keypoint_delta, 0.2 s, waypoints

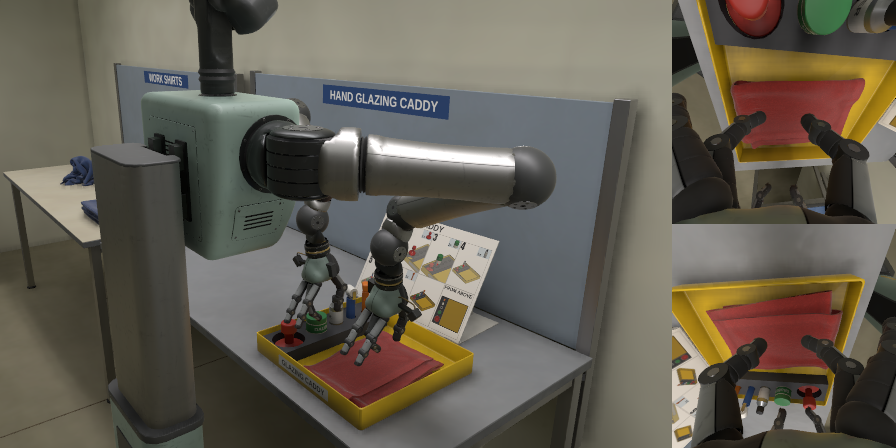R 118 616 1112, 3 99 16, -78 12 -62, 39, tips 0 -29 145, 23 102 129, 0 28 147, -23 102 130. L -14 617 1261, 16 99 -1, 77 -12 63, 40, tips 0 29 145, 23 -102 129, 0 -29 147, -23 -102 129. Base. Camera 772, 0 30 95, 100 -1 0

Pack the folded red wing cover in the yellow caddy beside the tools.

R537479496514494510508502505t500500500i500500500r500500500 L504479539513494510506502505t500501500i500500500m500500500r500500500 B500500500
